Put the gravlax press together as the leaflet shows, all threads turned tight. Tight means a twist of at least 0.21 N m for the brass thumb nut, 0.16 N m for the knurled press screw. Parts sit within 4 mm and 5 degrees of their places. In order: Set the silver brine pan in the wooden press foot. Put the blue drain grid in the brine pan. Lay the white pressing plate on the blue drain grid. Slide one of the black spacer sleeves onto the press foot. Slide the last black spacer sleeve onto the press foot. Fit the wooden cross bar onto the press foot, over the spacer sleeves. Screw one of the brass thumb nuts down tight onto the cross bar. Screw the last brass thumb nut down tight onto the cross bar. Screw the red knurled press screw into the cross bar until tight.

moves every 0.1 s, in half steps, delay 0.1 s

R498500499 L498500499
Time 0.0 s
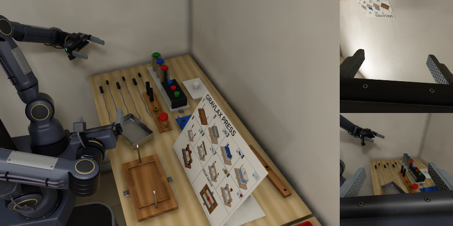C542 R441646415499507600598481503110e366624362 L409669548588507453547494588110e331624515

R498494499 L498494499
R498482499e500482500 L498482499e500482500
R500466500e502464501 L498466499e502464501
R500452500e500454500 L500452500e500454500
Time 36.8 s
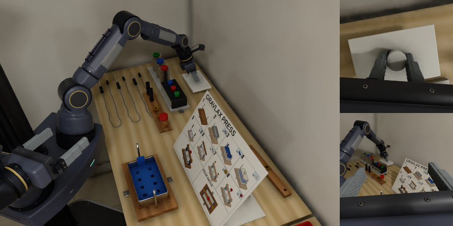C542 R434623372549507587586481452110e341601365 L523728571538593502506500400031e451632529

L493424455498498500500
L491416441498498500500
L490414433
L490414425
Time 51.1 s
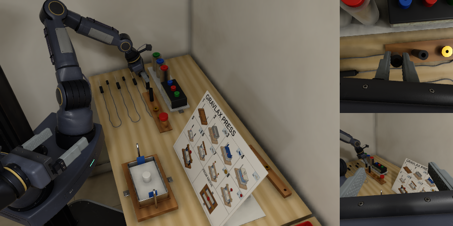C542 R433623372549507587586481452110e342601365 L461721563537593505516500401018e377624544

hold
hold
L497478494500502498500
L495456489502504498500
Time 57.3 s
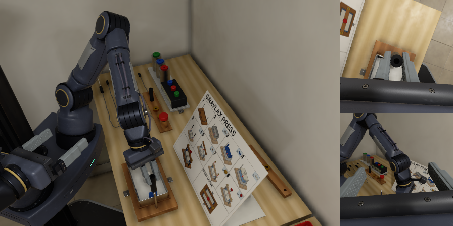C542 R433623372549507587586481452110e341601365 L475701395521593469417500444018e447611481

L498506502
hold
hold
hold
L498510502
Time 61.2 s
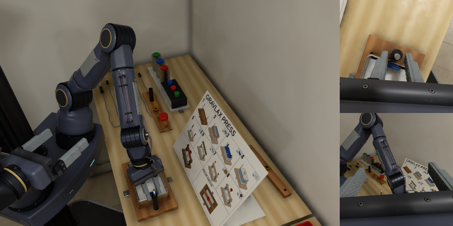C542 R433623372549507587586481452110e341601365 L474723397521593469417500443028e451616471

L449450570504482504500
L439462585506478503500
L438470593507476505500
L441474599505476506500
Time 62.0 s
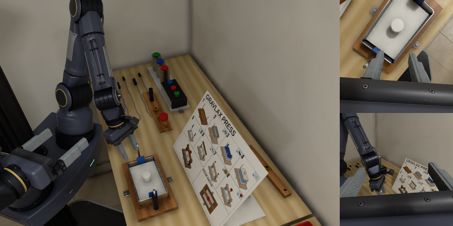C542 R433623372549507587586481453110e342601364 L453708434523596482440499420042e424600498

L477484615502466504500
L485486618503466506500
L495488615503466506500
L505490616500466504500
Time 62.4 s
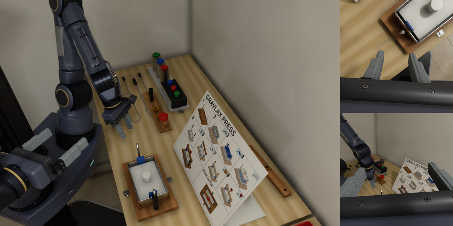C542 R433623372549507587586481453110e342601364 L448706458523597489461499408042e403600514

L513492617500466502500
L517494615500466502500
L523498616500466502500
L527500618500468502500
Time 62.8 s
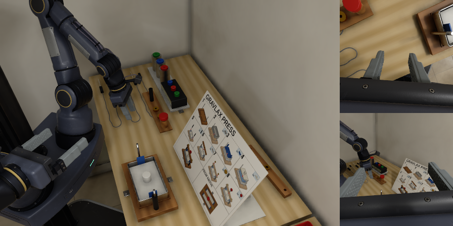C542 R433623372549507587586481453110e342601364 L451704482523597494485498401042e384604520

L529500616502468502500
L529502616502470502500
L527506616502472502500
L525508618502472502500
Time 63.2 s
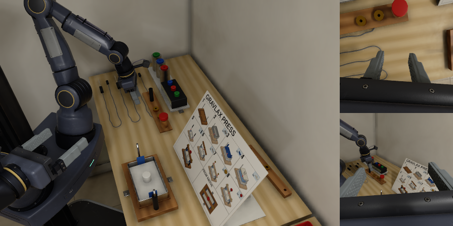C542 R433623372549507587586481452110e342601364 L456705505522598499507497400042e380603517

L521510618502474502500
L517512617502474500500
L514514607504476500500
L509514596504480502500
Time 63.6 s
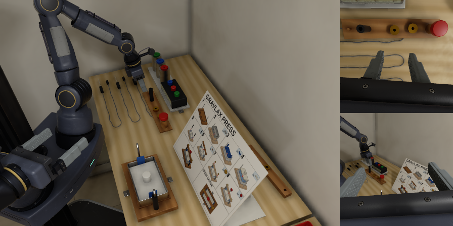C542 R433623372550507587586481452110e342601364 L460707529521598503526497403042e387601514

L505516584504484502500
L502516568502486500500
L502516550502488500500
L499514530502490500500
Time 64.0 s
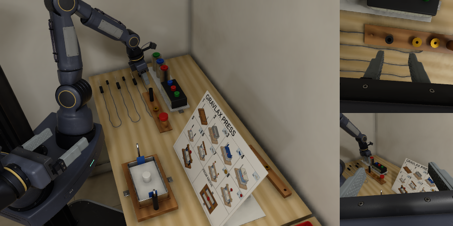C542 R433623372550507587586481452110e342601364 L461711545520598506537499407042e400600513

L500510516502494500500
L499506510
hold
hold
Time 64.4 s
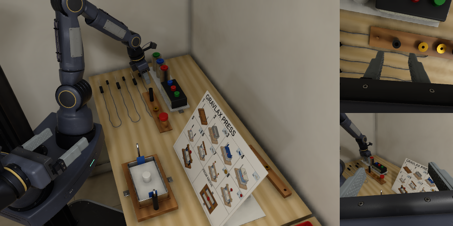C542 R433623372550507587586481452110e342601364 L462713549519598508540499408042e406600511

hold
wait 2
L498500496
hold
L500498498
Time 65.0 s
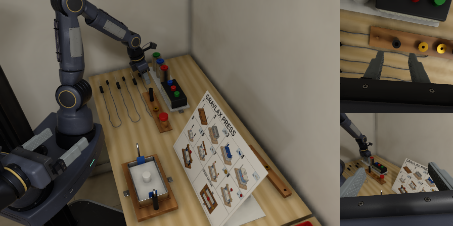C542 R433623372549507587586481452110e342601364 L462713549519598508540500408042e406600511

hold
hold
L502520502
L506542503
L511556505
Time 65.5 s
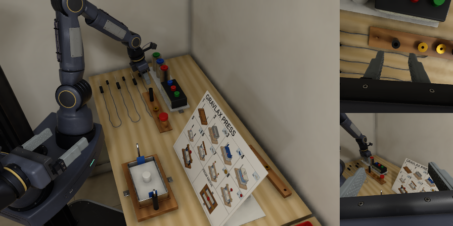C542 R433623372549507587586481452110e342601365 L462714548520598508540499408042e408600511

L511562507
L509556507502498500500
L507548505
L506532501500500500500
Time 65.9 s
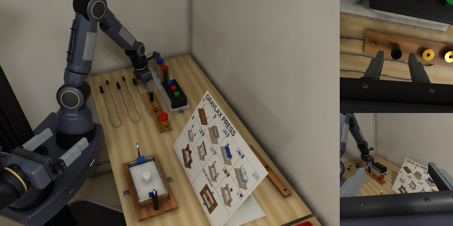C542 R433623372550507587586481452110e342601364 L464727550519598509541500409042e426604511

L502524502
L500512502
hold
hold
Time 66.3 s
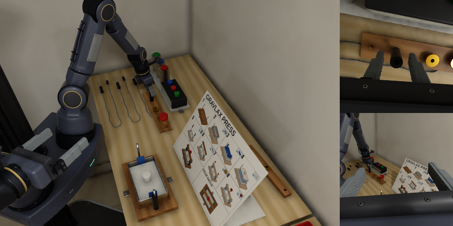C542 R433623372549507587586481452110e342601364 L465732550519598509541500409042e431608513

L500498498500500500460
L500498498500500500460
L498498500500500500460
hold
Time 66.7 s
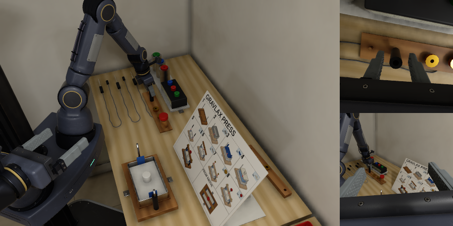C542 R433623372549507587586481452110e342601364 L466732550519598509541500409036e431608513

L498498500500500498471
hold
L498498500500500500500
L498488500
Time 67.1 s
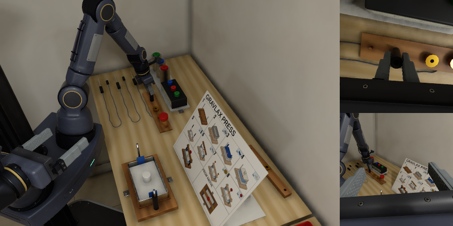C542 R433623372549507587586481452110e342601364 L466732550519598509541500409019e431607513

L498476500
L498464500
L498458500
L498460500
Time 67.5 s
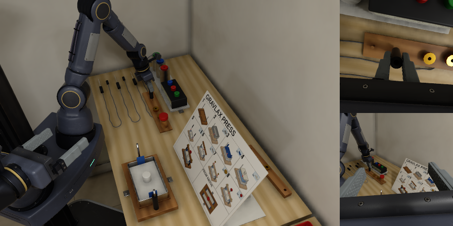C542 R433623372549507587586481452110e342601364 L465727550519598509541500409019e428605511

L498466500
L498480500
hold
hold
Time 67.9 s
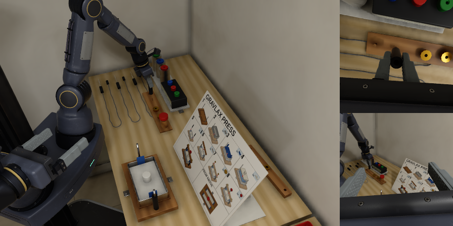C542 R433623372549507587586481452110e342601364 L465721550519598509541500409019e421602509

hold
L498486482498512498500
L496474462493524495500
L493474436491534493500
L491478417493540493500
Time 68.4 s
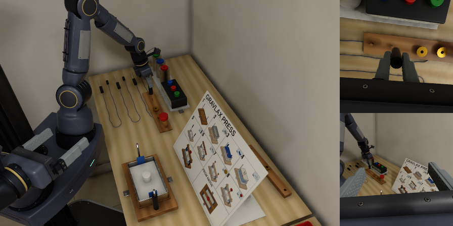C542 R433623372549507587586481452110e342601364 L465719546521598505533498406019e416601510

L489480401495542492500
L488480391497544492500
L488478389501544494500
L487476387504544496500
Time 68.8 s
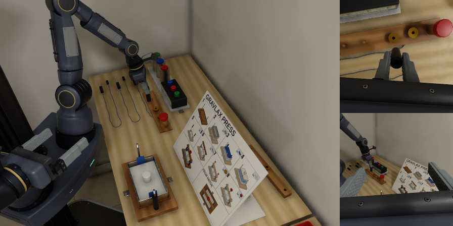C542 R433623372549507587586481453110e342601364 L463714526526596494503493400019e398600513

L488474389504542498500
L488472391504540498500
L488472393506540497500
L488470391506540499500
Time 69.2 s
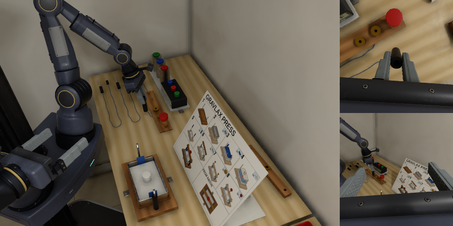C542 R433623372549507587586481452110e342601364 L461709503526596490472497404019e387601515

L490470392504538502500
L492468390504538502500
L492470390504536504500
L494472392504534504500
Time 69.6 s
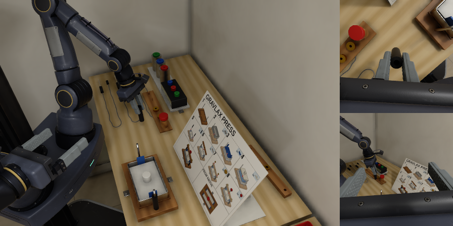C542 R433623372550507587586481452110e342601364 L459703480523596488446502416019e388602518

L495476400503532506500
L496480408501530506500
L496488426498526504500
L497494436498522504500
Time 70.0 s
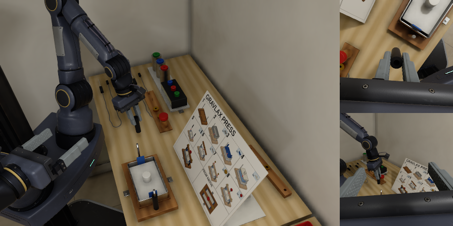C542 R433623372550507587586481452110e342601365 L458698461518597487429503430019e401601515

L497500456498518504500
L497506474498514502500
L498506486498508500500
L499504492498504500500
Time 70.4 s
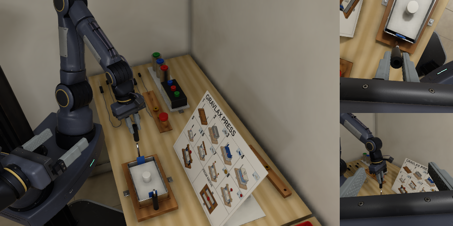C542 R433623372550507587586481452110e342601365 L458697449513598484419501441019e408600511

hold
L498500500500502500500
hold
hold
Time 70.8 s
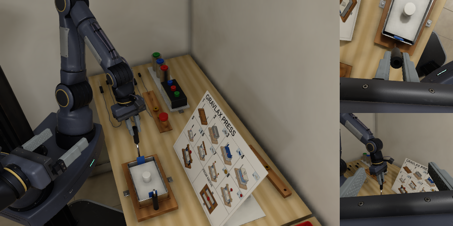C542 R433623372549507587586481452110e342601364 L458698447512598482417500444019e410600510

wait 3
L498500502
L498500504
hold
hold
L498498500
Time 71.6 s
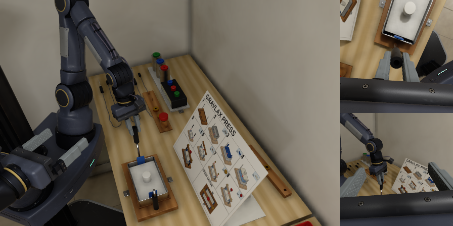C542 R433623372549507587586481452110e342601365 L458698447512598483417500444019e409600510

hold
L500504500
L500508500
L498510500500500502500
L498508502
L498508502
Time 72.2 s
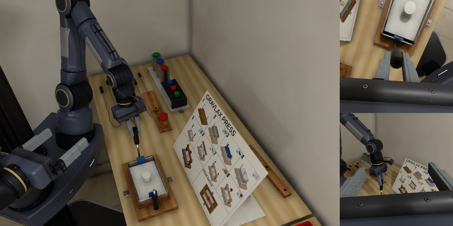C542 R433623372549507587586481452110e342601364 L458700447511598483417500444019e411600509

L498510502
L498510500
L500508500
hold
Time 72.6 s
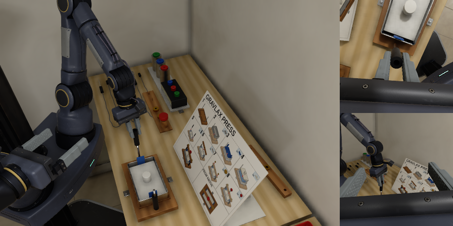C542 R433623372549507587586481452110e342601364 L458702447511598483417499444019e412600508

L498502502
hold
hold
L498508502
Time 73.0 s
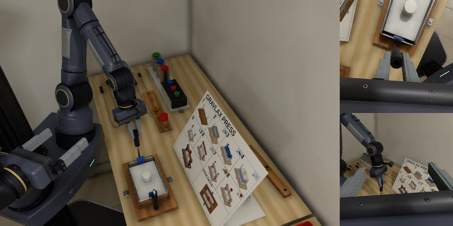C542 R433623372549507587586481452110e342601364 L458703447511598483417499444019e413600508

L498522500
L498536500
L498546502
L498502500
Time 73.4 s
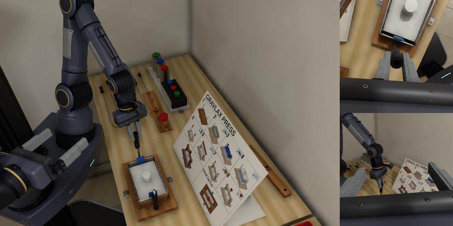C542 R433623372550507587586481452110e342601364 L458705447511598482417499444019e414600507

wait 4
L498500502
L498506502
L498510502
L498500502
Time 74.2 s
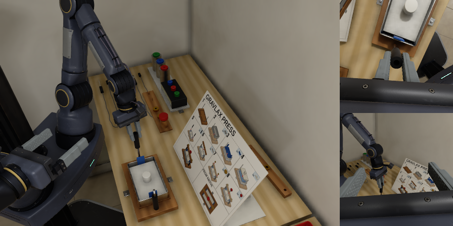C542 R433623372549507587586481452110e342601364 L458706447511598483417499444019e415600507

hold
hold
hold
hold
hold
